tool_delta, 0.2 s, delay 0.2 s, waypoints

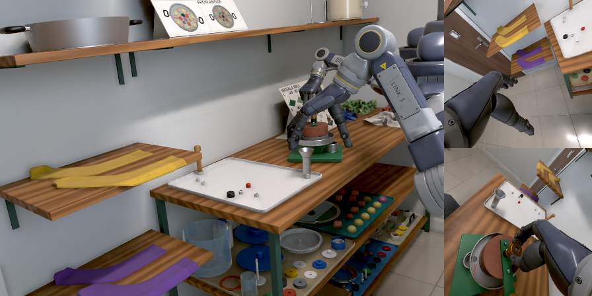R 361 357 1736, 0 100 -1, -73 0 -69, 25, tips 14 26 124, 24 64 125, 7 67 126, -10 43 56, -22 41 51. L 197 259 886, 0 100 0, 94 0 -35, 96, tips 15 12 123, 21 -106 124, 4 -106 125, -13 -107 122, -28 -104 102. Base. Camera 567, -3 27 96, 100 9 0

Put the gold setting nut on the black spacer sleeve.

R500500514501499500486t501512497i499495499m499494497r500500500l501498501 L500500500500500500500 B500500500
